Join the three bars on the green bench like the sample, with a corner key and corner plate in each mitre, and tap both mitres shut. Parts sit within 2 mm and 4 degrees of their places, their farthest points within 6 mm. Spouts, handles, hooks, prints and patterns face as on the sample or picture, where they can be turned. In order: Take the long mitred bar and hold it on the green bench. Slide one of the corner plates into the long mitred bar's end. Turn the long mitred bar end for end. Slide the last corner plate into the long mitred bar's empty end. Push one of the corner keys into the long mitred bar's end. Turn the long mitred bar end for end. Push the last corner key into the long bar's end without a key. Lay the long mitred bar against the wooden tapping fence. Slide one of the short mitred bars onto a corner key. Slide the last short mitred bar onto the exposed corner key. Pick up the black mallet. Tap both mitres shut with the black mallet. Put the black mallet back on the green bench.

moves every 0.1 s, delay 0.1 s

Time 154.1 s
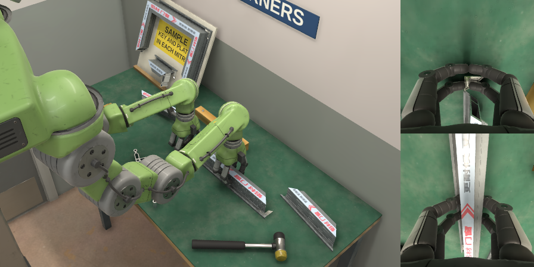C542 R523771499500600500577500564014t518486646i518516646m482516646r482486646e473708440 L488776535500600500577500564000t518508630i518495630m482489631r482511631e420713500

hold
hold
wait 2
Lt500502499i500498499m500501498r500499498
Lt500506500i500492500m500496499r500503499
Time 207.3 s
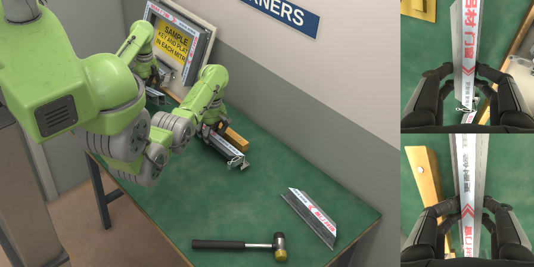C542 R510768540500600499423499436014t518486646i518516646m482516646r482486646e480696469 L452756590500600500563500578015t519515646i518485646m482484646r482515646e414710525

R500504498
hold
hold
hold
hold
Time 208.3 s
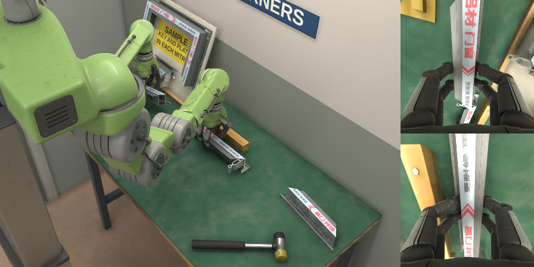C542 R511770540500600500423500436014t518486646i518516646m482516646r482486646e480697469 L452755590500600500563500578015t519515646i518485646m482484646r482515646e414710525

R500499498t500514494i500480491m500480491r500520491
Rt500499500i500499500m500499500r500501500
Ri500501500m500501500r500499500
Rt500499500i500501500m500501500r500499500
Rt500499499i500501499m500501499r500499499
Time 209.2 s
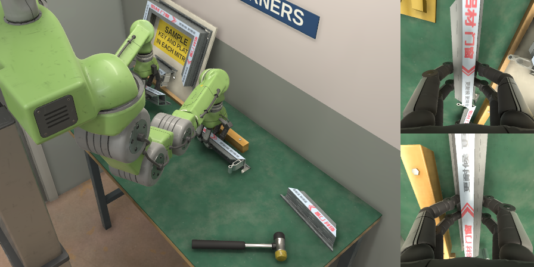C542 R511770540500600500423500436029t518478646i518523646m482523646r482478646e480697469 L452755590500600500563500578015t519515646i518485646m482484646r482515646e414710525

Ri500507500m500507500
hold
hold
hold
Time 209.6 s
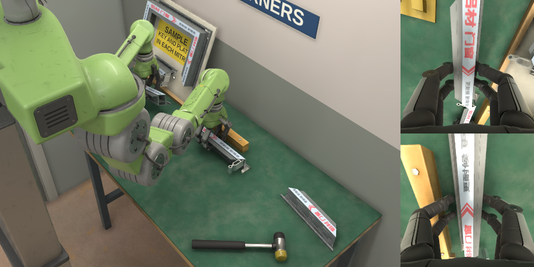C542 R511770540500600500423500436047t518468647i518532646m482532646r482469647e480697469 L452755590500600500563500578015t519515646i518485646m482484646r482515646e414710525

hold
R499499498 Li500537480m500535480
R498498497r500498500
R497498496r500499500
R497497496
R497494496
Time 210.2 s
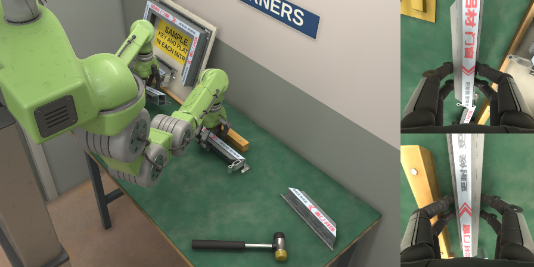C542 R510770539500600500423500436047t518468647i518532646m482532646r482468647e480698468 L452755590500600500563500578015t519515646i518485646m482484646r482515646e414710525

R498489497
R499483498
R499476497501500499500
R500478494503500496500t500506500i500495500m500495500r500506500
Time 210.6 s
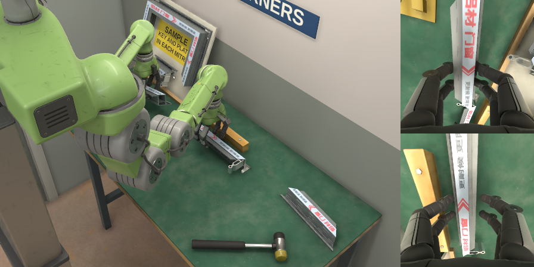C542 R509762538500600501423501436047t518468647i518532646m482532646r482468647e478697466 L452755590500600500563500578015t519515646i518485646m482484646r482515646e414710525

R500489489506500492500t500511500i500489500m500489500r500511500
R499498485508500489500t500512500i500489500m500488500r500512500
R499501483510500488500t500512500i500489500m500488500r500513500
R499501483510500488500t500511500i500489500m500488500r500513500
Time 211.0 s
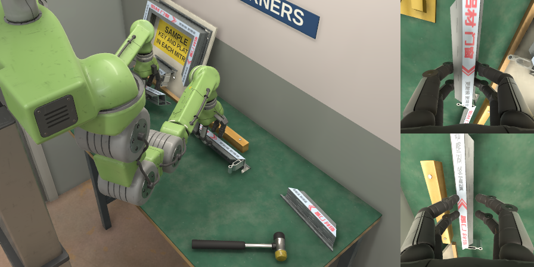C542 R510760534513599510424516437026t518480647i518522646m482522647r482478647e474702458 L452755590500600500563500578015t519515646i518485646m482484646r482515646e414710525

R500501483510500488500t500505500i500490500m500493500r500506500
R500501485509500489500t500505500i500495500m500495500r500506500
R500501487508500491500t500501500i500499500m500499500r500502500
R500500492505500493500t500506497i500494497m500492497r500509496
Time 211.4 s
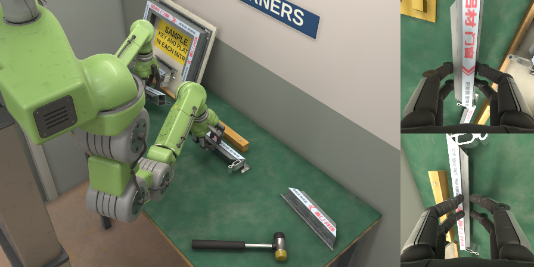C542 R510760528529593524428537441008t518488647i518513646m482513647r482487647e467711443 L452755590500600500563500578015t519515646i518485646m482484646r482515646e414710525

R500500496t500501500i500498500m500498500r500502500
Rt500504499i500495498m500495498r500506498
Rt500507497i500490496m500491496r500510496
Rt500499501i500501501m500501501r500498501
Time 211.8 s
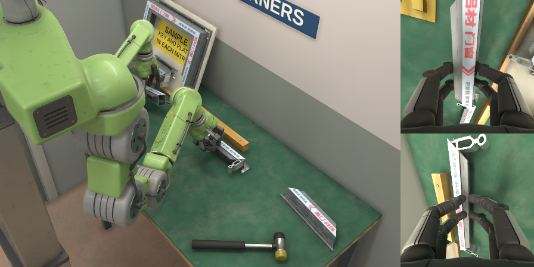C542 R510760527533591527430542442001t518492646i518509645m482508645r482493645e465713438 L452755590500600500563500578015t519515646i518485646m482484646r482515646e414710525

hold
R500500498 L500499496500498500500
R503504500 L503499488500489500500
R506507503t500499500 L506499477500478500500
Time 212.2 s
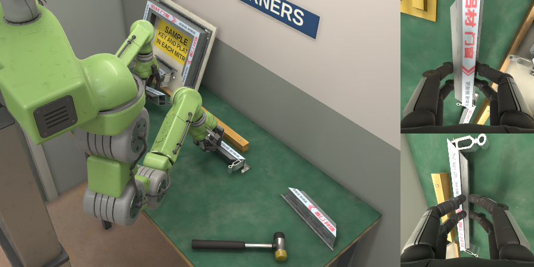C542 R510761527533591527430542442004t518490647i518510646m482510646r482490647e465713438 L452755589500600500560500580015t519515646i518485646m482484646r482515646e414710525

R509505507 L509498467501468500500
R512501508501500500500 L511499460501461500500
R513500508 L511499457500457500500
R513501509 L511499456499456500500
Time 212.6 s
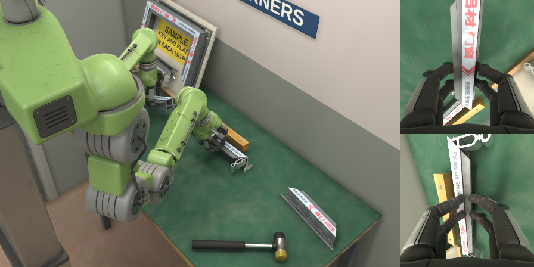C542 R515762531533591527430542442005t518490647i518510646m482511647r482490647e466713441 L456755575500600501515499599015t519515646i518485646m482484646r482515646e412710516

R512502509 L512499457499457500500
R510503507 L512501459500458500500
R507504504 L510509465500463500500
Rm500495500 L509517473499471500500
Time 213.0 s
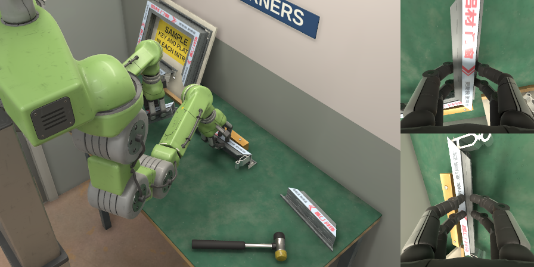C542 R518762533532591527430542442007t518490647i518513647m482515647r482490647e469711445 L461755557500600502454499589015t519515646i518485646m482484646r482515646e407708505

Ri500497500m500494500 L507524485499484500500
Rm500493500 L504528495499494500500
Ri500496499m500492499 L502523501
Ri500495499m500491499e500500501 L501516502e500509500
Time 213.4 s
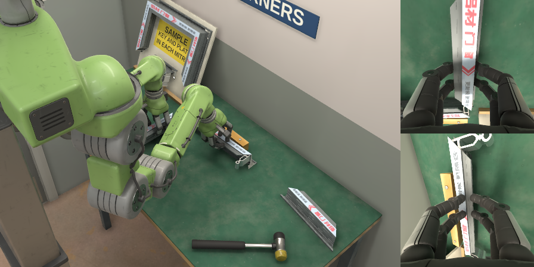C542 R518762533532591527430542442007t518490647i518513647m482515647r482490647e469711446 L462767551500600501436499577015t519515646i518485646m482484646r482515646e405711501

Rm500490499 L501511501
Ri500495499 L502509500
R506505503i500495499m500490498 L502507501
Ri500495499m500490498 L501506501t500476488i500537480m500536479
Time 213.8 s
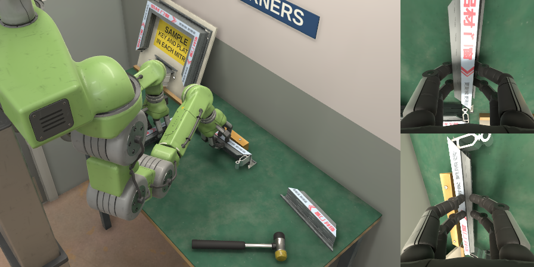C542 R517762533531591527430542442006t518490647i518512647m482513647r482490647e469711446 L463769551499600500436499577014t519514645i518484646m482484646r482514646e405713501

Rm500489498
hold
Rm500489497
Ri500496499
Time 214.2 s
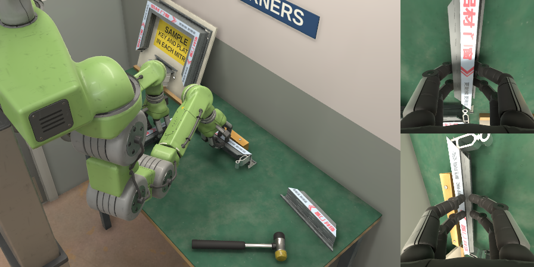C542 R517762533531591527430542442005t518490647i518510647m482512647r482490647e469711446 L462769551499600501436499577014t519514645i518484646m482484646r482514646e405713501

hold
hold
Rm500491498
Ri500499500
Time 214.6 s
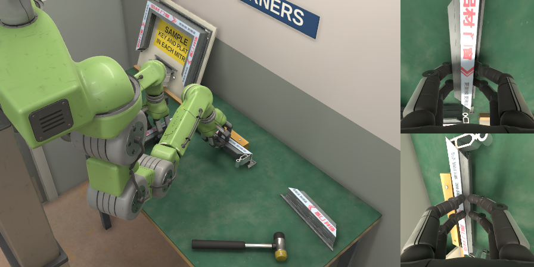C542 R518762533532591527430542442002t518490647i518508646m482509646r482490647e469711446 L462769551499600501436499577014t519514645i518484646m482484646r482514646e405713501

hold
Ri500501501m500494499
Ri500502501
Ri500503501m500495499r500501499
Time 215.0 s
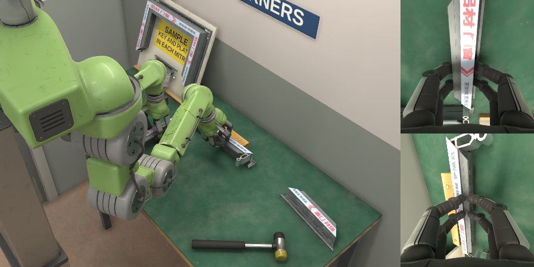C542 R518762534532591528430542442002t518490647i518507645m482508646r482489647e469711446 L463769551499600501436499577014t519514645i518484646m482484646r482514646e405713501

Rm500496500
Ri500503501 Lm500537478
Rm500497501
Rm500498501r500502499
Rm500499501
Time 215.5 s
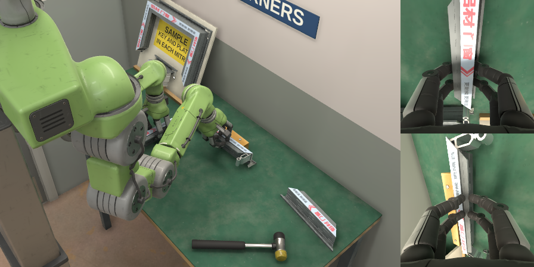C542 R518762534532590528430543442005t518490647i518510647m482508645r482488647e469711446 L463769551499600501436499577014t519514645i518484646m482484646r482514646e405713501

R503509500r500503500
R501512498m500500502
R501515498
R502516499i500499500m500498501
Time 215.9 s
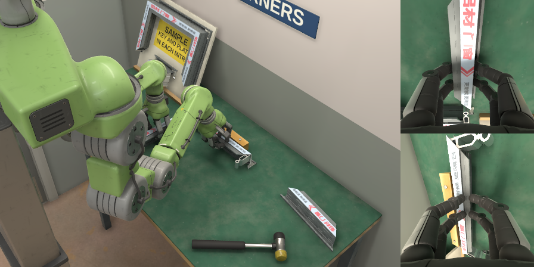C542 R517763533532590528430543442006t518490647i518511647m482510646r482491646e469712445 L463769551499600501436499577014t519514645i518484646m482484646r482514646e405713501

R503517499r500500501
R503517500m500499501
hold
hold
